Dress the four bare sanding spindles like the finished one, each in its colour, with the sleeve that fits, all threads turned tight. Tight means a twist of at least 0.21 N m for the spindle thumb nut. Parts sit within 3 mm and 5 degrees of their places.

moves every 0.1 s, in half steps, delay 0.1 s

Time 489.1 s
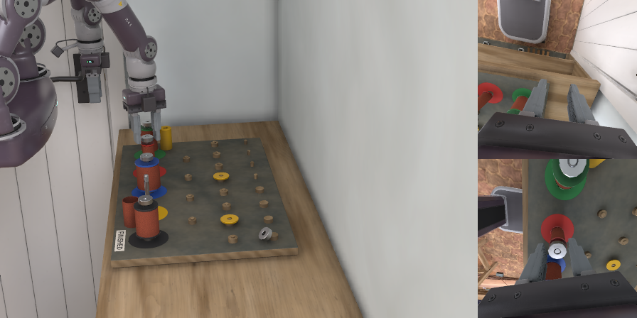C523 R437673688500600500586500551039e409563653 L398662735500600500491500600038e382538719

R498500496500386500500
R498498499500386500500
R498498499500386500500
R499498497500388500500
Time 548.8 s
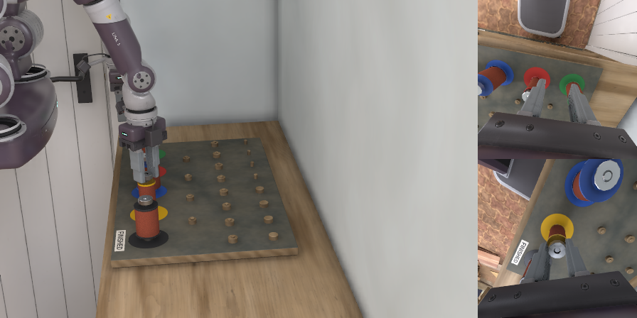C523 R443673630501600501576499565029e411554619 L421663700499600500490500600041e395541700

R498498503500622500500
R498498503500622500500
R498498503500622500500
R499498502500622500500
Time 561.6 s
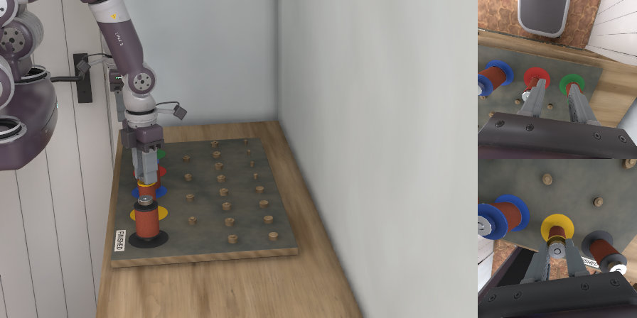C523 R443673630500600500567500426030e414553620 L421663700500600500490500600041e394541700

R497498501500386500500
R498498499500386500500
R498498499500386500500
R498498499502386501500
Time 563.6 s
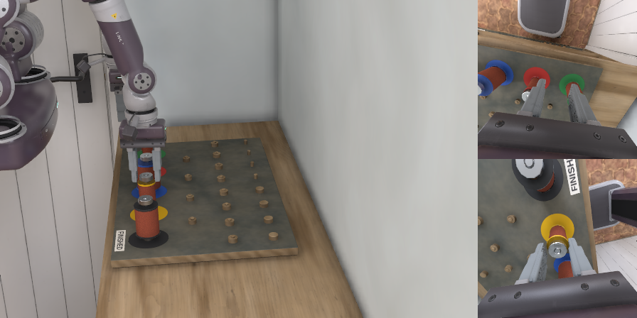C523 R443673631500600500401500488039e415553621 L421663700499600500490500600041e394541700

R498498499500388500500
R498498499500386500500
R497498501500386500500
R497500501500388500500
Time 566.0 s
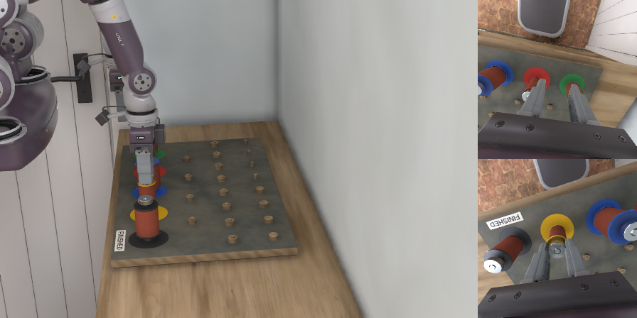C523 R443674630500600500503500600029e414553620 L421663700499600500490500600041e395541700

hold
hold
hold
hold
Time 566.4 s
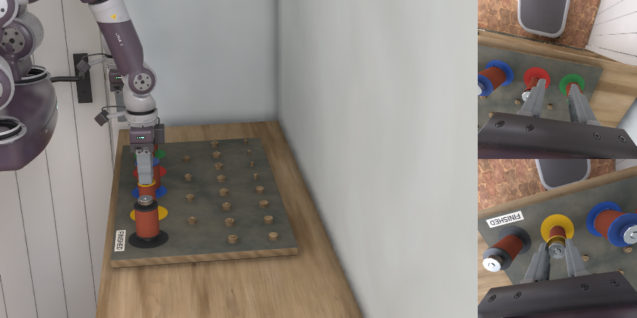C523 R443674630500600500496500600028e415553620 L421663700499600500490500600041e395541700

R499498502501508498500
R499498502501516498500
R497498501501516498500
R497498501
hold
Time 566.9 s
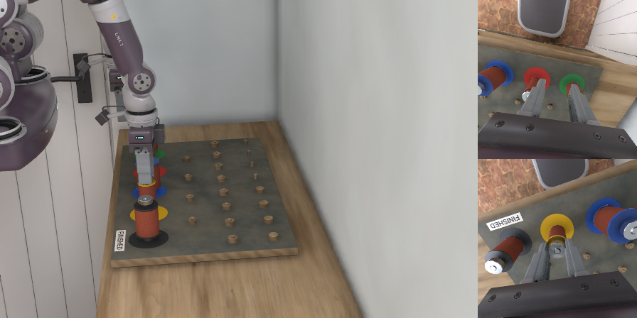C523 R443674630501600501502499600029e414553620 L421663700499600500490500600041e395541700

hold
R497498501500502500510
hold
hold
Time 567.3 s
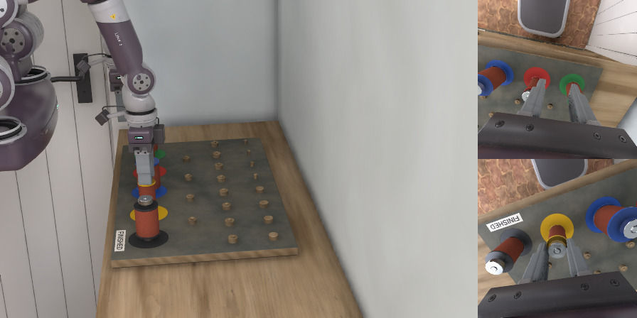C523 R443674630501600501503499600039e414553620 L421663700499600500490500600041e395541700

hold
R498486499
R497464498
R496438495
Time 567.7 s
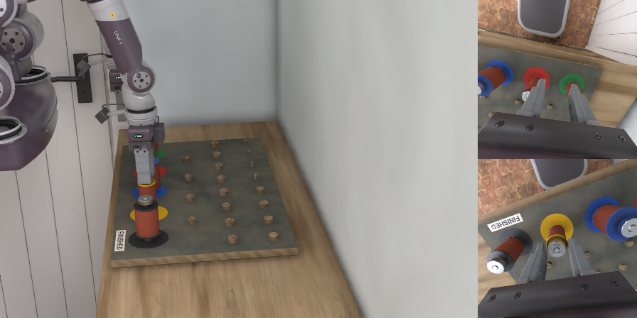C523 R443672630501600501504499600039e414553620 L421663700499600500490500600041e395541700

R494418490
R490408478499500502500
R483410462
R476428442
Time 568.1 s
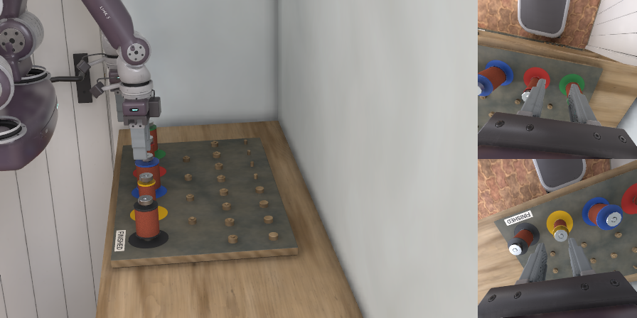C523 R442655627501600501504499600039e403543616 L421663700499600500490500600041e395541700

R469458422
R466480415e468476467 Le498500499
R467492421
R473498438
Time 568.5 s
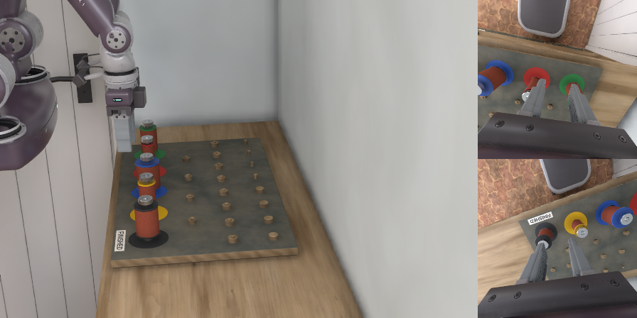C523 R437647614501600501504499600039e392536608 L421663700499600500490500600041e394541700

R481500457
R489500475
R494500490
hold
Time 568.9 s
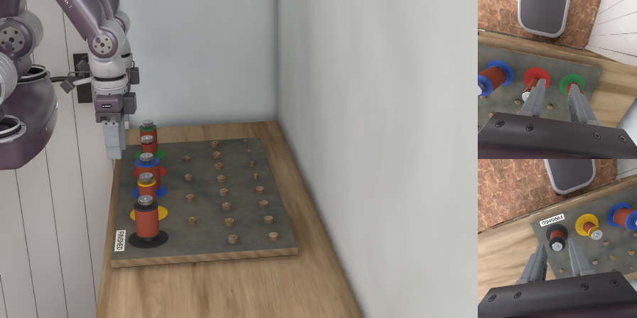C523 R433647604501600501504499600039e389535605 L421663700499600500490500600041e394541700

hold
hold
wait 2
R500500500
hold
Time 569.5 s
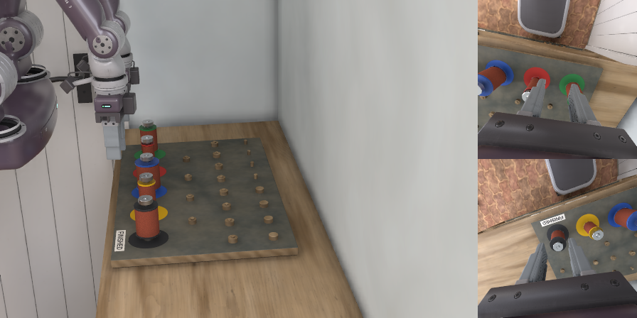C523 R433647604501600500504500600039e389535605 L421663700500600500490500600041e394541700

hold
R498498499
hold
hold
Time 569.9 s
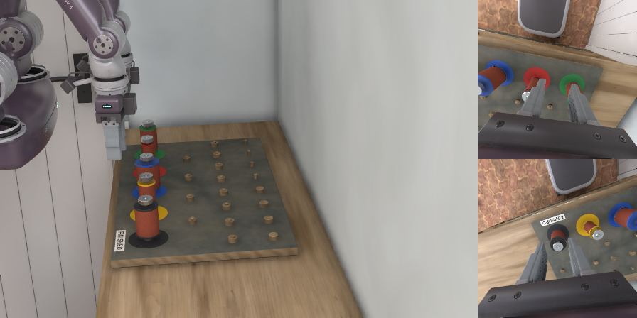C523 R433647604501600500504500600039e390535605 L421663700500600500490500600041e394541700

hold
hold
hold
hold
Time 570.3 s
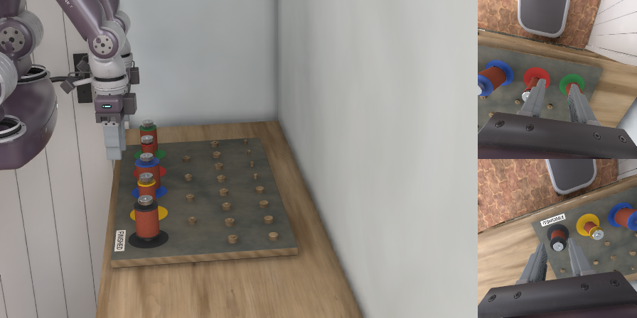C523 R433647604501600500504500600039e389535605 L421663700500600500490500600041e394541700

done
